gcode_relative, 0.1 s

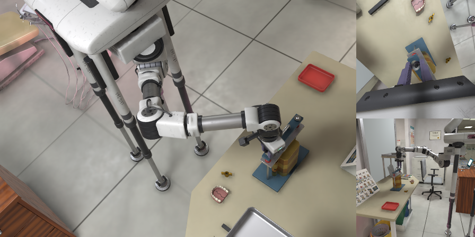R 784 51 1049, 0 0 -100, -99 17 0, 22. Base. Camera 1197 -423 2298, -50 23 -84, 65 74 -18

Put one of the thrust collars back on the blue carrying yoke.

G91 G1 X0.0 Y0.0 Z0.0 A0.0 B0.0 C0.0 S18.7
